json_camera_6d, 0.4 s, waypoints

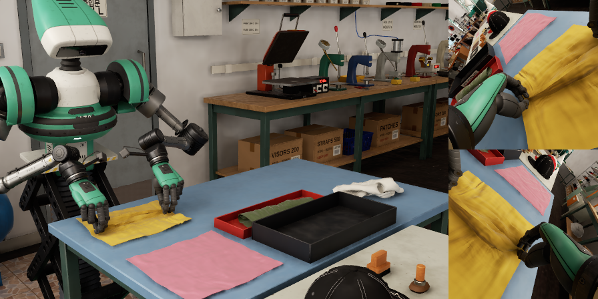R -348 216 1423, 2 97 25, 73 15 -67, 0, tips 16 40 122, 23 55 124, 6 55 124, -10 43 56, -22 41 51. L -178 179 1563, 1 97 23, -58 -18 80, 0, tips 16 -42 122, 23 -57 124, 6 -55 124, -10 -43 56, -22 -42 51. Base. Camera 555, -1 -97 -23
{"right": {"position": [-0.348, 0.216, 1.423], "rotation": [0.684, -0.193, 0.704, 0.730, 0.154, -0.666], "gripper": 0.000, "thumb": [0.016, 0.040, 0.122], "index": [0.023, 0.055, 0.124], "middle": [0.006, 0.055, 0.124], "ring": [-0.010, 0.043, 0.056], "little": [-0.022, 0.041, 0.051]}, "left": {"position": [-0.178, 0.179, 1.563], "rotation": [-0.817, 0.135, -0.561, -0.577, -0.181, 0.796], "gripper": 0.000, "thumb": [0.016, -0.042, 0.122], "index": [0.023, -0.057, 0.124], "middle": [0.006, -0.055, 0.124], "ring": [-0.010, -0.043, 0.056], "little": [-0.022, -0.042, 0.051]}, "base": [0.000, 0.000, 0.000]}

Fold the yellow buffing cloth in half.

{"right": {"position": [-0.348, 0.186, 1.416], "rotation": [0.684, -0.189, 0.705, 0.730, 0.164, -0.664], "gripper": 0.000, "thumb": [0.017, 0.051, 0.118], "index": [0.022, 0.051, 0.123], "middle": [0.005, 0.051, 0.122], "ring": [-0.010, 0.043, 0.056], "little": [-0.022, 0.041, 0.051]}, "left": {"position": [-0.178, 0.150, 1.555], "rotation": [-0.816, 0.138, -0.561, -0.578, -0.190, 0.794], "gripper": 0.000, "thumb": [0.016, -0.050, 0.119], "index": [0.023, -0.053, 0.123], "middle": [0.006, -0.052, 0.122], "ring": [-0.011, -0.043, 0.056], "little": [-0.021, -0.041, 0.051]}, "base": [0.000, 0.000, 0.000]}
